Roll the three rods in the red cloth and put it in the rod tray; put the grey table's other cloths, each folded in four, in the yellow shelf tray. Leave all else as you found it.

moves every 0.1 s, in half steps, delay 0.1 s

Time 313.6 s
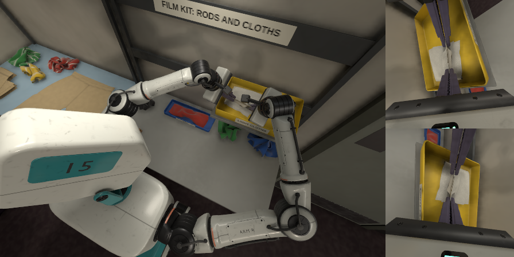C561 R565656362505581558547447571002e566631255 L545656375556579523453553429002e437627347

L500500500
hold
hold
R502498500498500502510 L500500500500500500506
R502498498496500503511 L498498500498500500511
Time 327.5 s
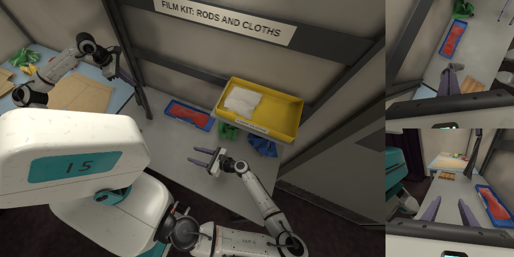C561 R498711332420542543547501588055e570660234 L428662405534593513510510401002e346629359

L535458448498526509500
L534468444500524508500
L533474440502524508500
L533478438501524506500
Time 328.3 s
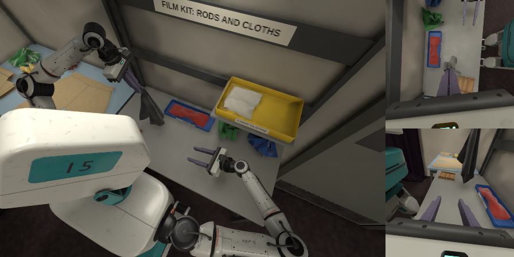C561 R498711332420542543547501588055e570660234 L442648380525597502473509404002e361616360

L516496458499516504500
L513502465498512502500
L512510469498508500500
L509514474498506500500
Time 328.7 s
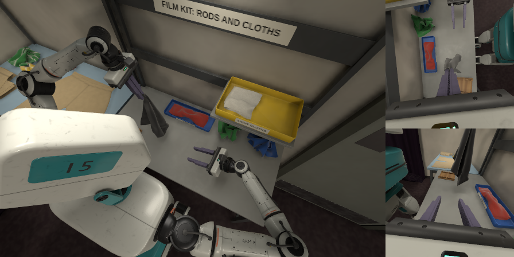C561 R498711332420542543547501588055e570660234 L446647370522597500462509408002e364613359

L508516478498506500500
L506516480500506500500
L505516483500504500500
L504514487498502500500
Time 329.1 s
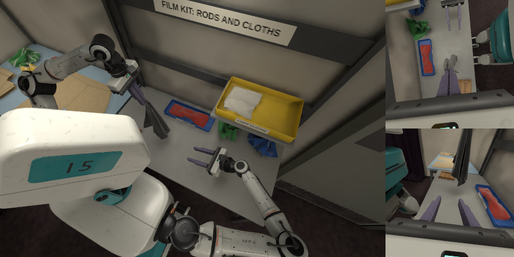C561 R498711332420542543547501588055e570660234 L448651365522598498458508410002e364614359

L504514489498504500500
L504512489
L502510489500502500500
L501506494
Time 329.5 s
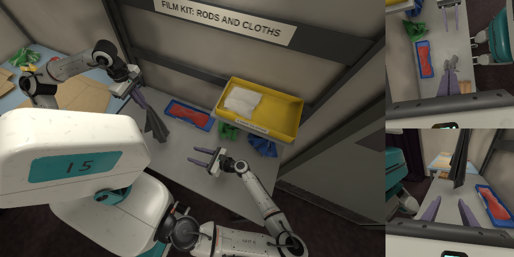C561 R498711332420542543547501588055e570660234 L449654362522598497456507410002e364615360

hold
hold
hold
hold
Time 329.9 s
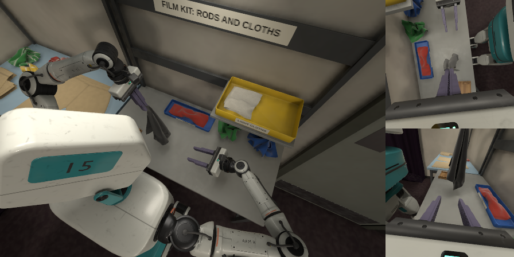C561 R498711332420542543547501588055e570660234 L449654362522598497456507411002e364615360

hold
hold
hold
hold
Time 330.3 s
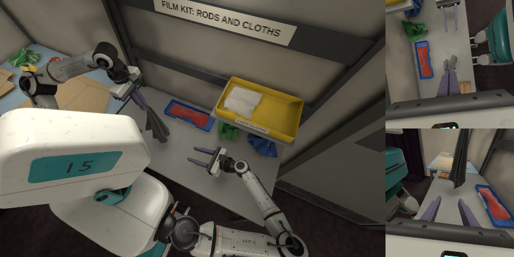C561 R498711332420542543547501588055e570660234 L449654362522598497456507411002e364615360

hold
hold
hold
hold
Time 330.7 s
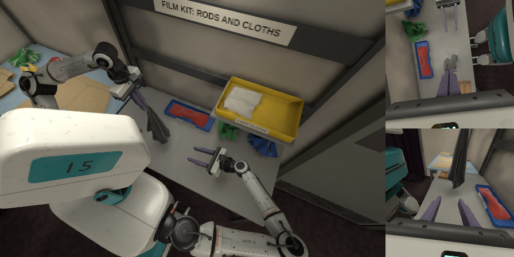C561 R498711332420542543547501588055e570660234 L449654362522598497456507411002e364615360

hold
hold
hold
hold
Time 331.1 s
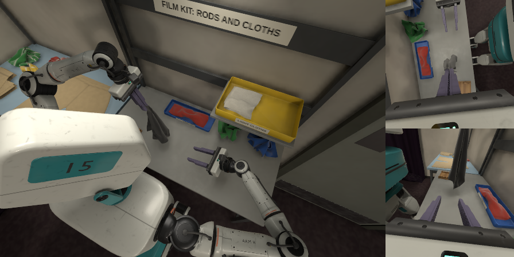C561 R498711332420542543547501588055e570660234 L449654362522598497456507411002e364615360

hold
hold
hold
hold
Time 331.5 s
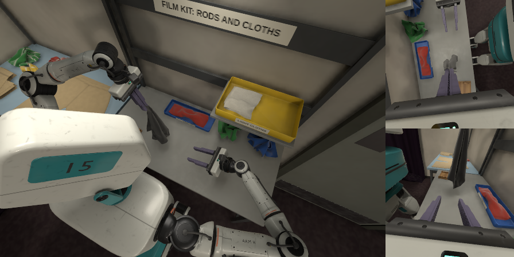C561 R498711332420542543547501588055e570660234 L449654362522598497456507411002e364615360

hold
hold
hold
hold
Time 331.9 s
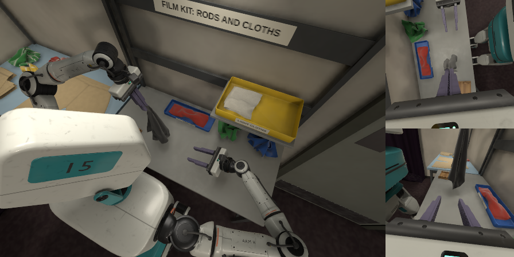C561 R498711332420542543547501588055e570660234 L449654362522598497456507411002e364615360

hold
hold
hold
hold
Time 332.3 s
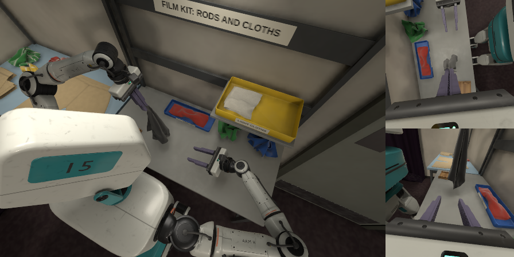C561 R498711332420542543547501588055e570660234 L449654362522598497456507411002e364615360

hold
hold
hold
L500500502502504502500
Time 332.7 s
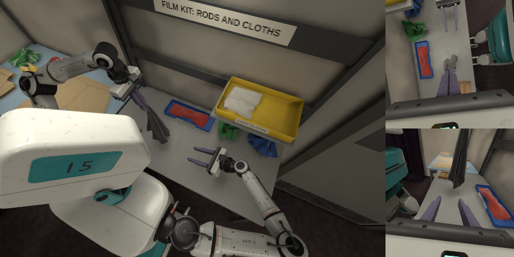C561 R498711332420542543547501588055e570660234 L449654362522598497456507411002e364615360

L500500502502506502500
L502500500502506502500
L502498502502506502500
L500498502505508503500
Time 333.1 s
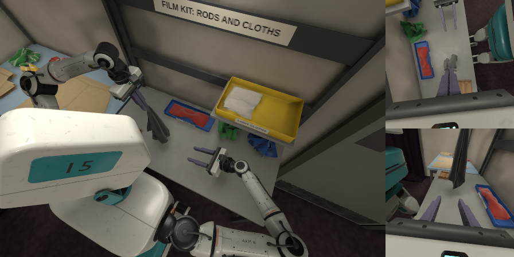C561 R498711332420542543547501588055e570660234 L449654362520598498452508413002e365615360

L500498502505508503500
L500498502505510503500
L501498504505512503500
L501500504507514505500
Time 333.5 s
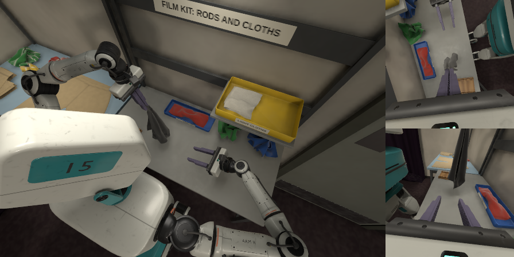C561 R498711332420542543547501588055e570660234 L449654362518598500446510416002e366614360

L502498502509516504500
L503496504509518504500
L501496506509520506500
L501498506510522508500e513490495
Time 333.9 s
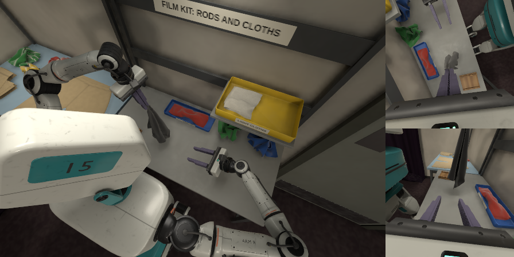C561 R498711332420542543547501588055e570660234 L450653363515599504435513425002e369613360

L503498505512524508500
L503496505514526507500
L503498505514530507500
L502498508514530509500
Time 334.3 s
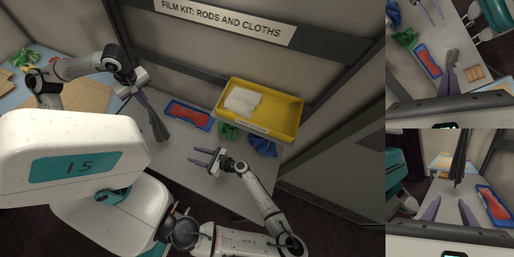C561 R498711332420542543547501588055e570660234 L450653365510599511422515440002e372612360

L502498508514530509500
L503496505512526508500
L503498504509520506500
L503498505509518504500
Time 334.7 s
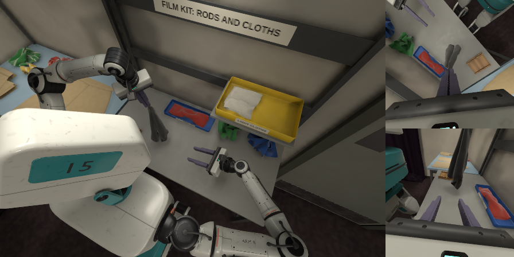C561 R498711332420542543547501588055e570660234 L451652366507598518410514459002e375611360

L503500504509518504500
L501500504509516504500
L501498504511516504500
L503498504511516504500
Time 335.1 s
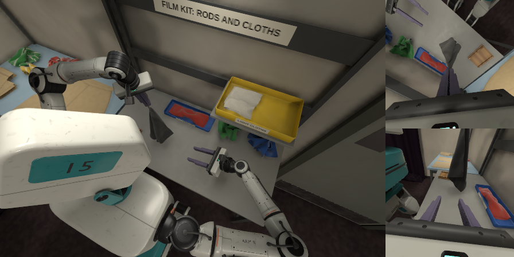C561 R498711332420542543547501588055e570660234 L451652367507597524405514472002e376611360

L503498504511516504500e501492494
L502498502507510503500
hold
L500500502
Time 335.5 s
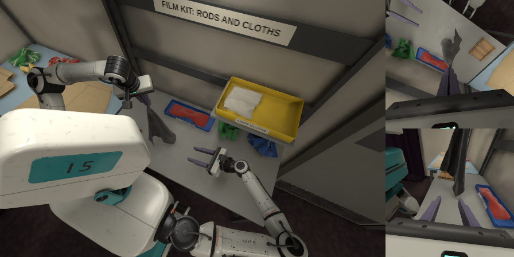C561 R498711332420542543547501588055e570660234 L452652367507595530403513482002e376609359

hold
hold
hold
hold
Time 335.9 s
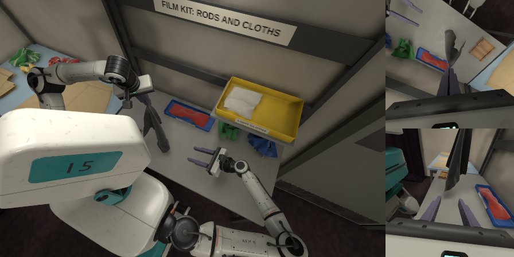C561 R498711332420542543547501588055e570660234 L452652368507595530403513481002e376610359

L500500502505508503500
L501500504509514504500
L503498504511516504500
L503498504513516504500
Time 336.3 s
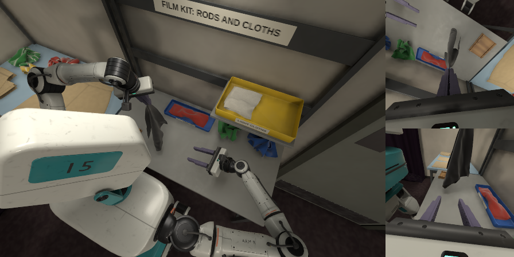C561 R498711332420542543547501588055e570660234 L452652368507594533401512488002e376609359

L503498504513516504500
L503500504511518504500
L501498506511516504500
L501500506511516504500
